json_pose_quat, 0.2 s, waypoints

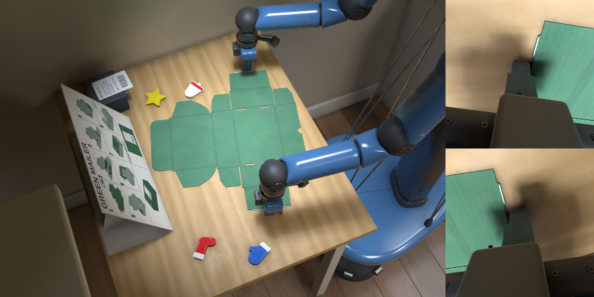R 492 -269 12, 0 0 -100, 0 -100 0, 0. L 495 263 12, 0 0 -100, 0 -100 0, 0. Base. Camera 656 898 1468, -3 -51 -86, -99 11 -3
{"right": {"position": [0.492, -0.269, 0.012], "rotation": [0.002, 1.000, -0.001, -0.001], "gripper": 0.000}, "left": {"position": [0.495, 0.263, 0.012], "rotation": [0.001, -1.000, 0.000, 0.001], "gripper": 0.000}, "base": [0.000, 0.000, 0.000]}

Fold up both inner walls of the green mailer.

{"right": {"position": [0.493, -0.263, 0.011], "rotation": [0.000, 1.000, 0.000, 0.000]}, "left": {"position": [0.495, 0.258, 0.011], "rotation": [0.000, -1.000, 0.000, 0.000]}}
